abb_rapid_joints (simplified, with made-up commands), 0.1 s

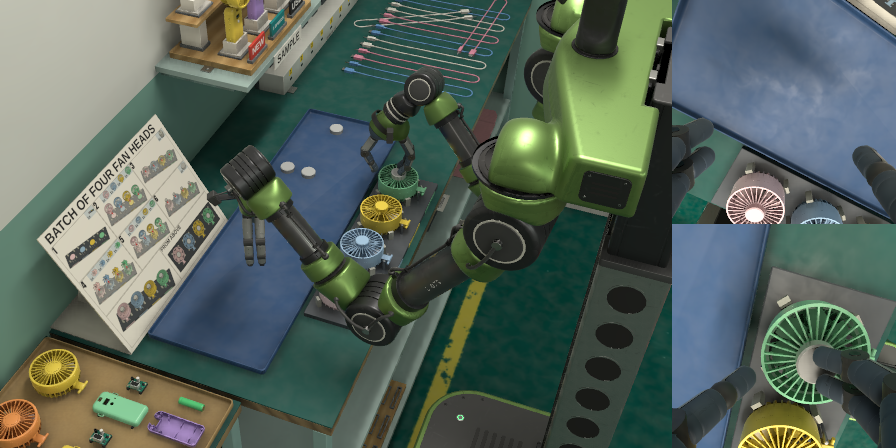R joints 19 -1 134 24 -99 152, 437 -297 91, 0 0 -100, -94 -34 0, 43, tips 0 -30 146, 12 29 146, -12 31 146. L joints -7 28 108 35 -109 141, 579 104 167, 0 0 -100, 42 -91 0, 103, tips 0 61 146, 12 -59 146, -12 -59 147. Torso joints 545. Base. Camera -18 1197 1348, 27 -68 -68, -93 -37 0
T_ROB_R: MoveAbsJ [18.9,-1.3,133.8,23.9,-98.6,151.8], v10, fine, tool0;
T_ROB_R: g_MoveTo 42.6;
T_ROB_R: Set_thumb [0.0,-29.6,145.6];
T_ROB_R: Set_index [11.5,29.5,146.0];
T_ROB_R: Set_middle [-11.5,30.7,146.1];
T_ROB_L: MoveAbsJ [-6.6,27.5,108.4,35.0,-108.6,141.3], v10, fine, tool0;
T_ROB_L: g_MoveTo 102.9;
T_ROB_L: Set_thumb [0.0,60.7,145.6];
T_ROB_L: Set_index [11.5,-59.5,146.3];
T_ROB_L: Set_middle [-11.5,-59.2,146.7];
Set_torso [544.5];
Set_base [0.0,0.0,0.0];

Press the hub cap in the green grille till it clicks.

T_ROB_R: MoveAbsJ [19.0,-2.5,132.3,24.2,-96.0,150.8], v60, fine, tool0;
T_ROB_R: g_MoveTo 41.3;
T_ROB_R: Set_thumb [0.0,-28.8,145.5];
T_ROB_R: Set_index [11.5,27.9,146.4];
T_ROB_R: Set_middle [-11.5,28.4,147.0];
T_ROB_L: MoveAbsJ [-6.6,27.8,107.8,35.0,-108.4,141.3], v30, fine, tool0;
T_ROB_L: g_MoveTo 102.8;
T_ROB_L: Set_thumb [0.0,60.6,145.6];
T_ROB_L: Set_index [11.5,-59.2,146.4];
T_ROB_L: Set_middle [-11.5,-59.3,146.3];
Set_torso [543.6];
Set_base [0.0,-0.1,0.0];
